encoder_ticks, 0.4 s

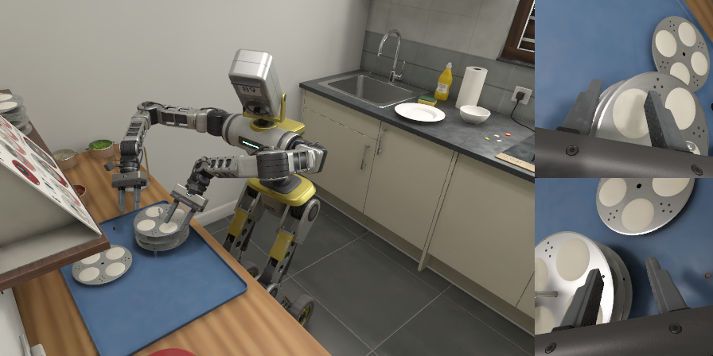R joints 93 68 -96 111 -88 45 21, 503 -214 121, 48 47 -74, 43 -86 -27, 46. L joints 112 10 -112 112 59 -72 -46, 466 -21 127, 67 -6 -74, 26 -91 31, 46. Torso joints 295. Base. Camera 1098 818 931, -68 -51 -52, -61 79 3
3105,2825,957,3310,1044,2556,2287,46,3319,2167,775,3324,2724,1224,1521,46,295,0,0,2048

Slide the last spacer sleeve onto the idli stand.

3030,2789,1017,3055,1290,2614,1767,29,3263,2196,746,3120,2698,1428,1265,46,295,0,0,2048
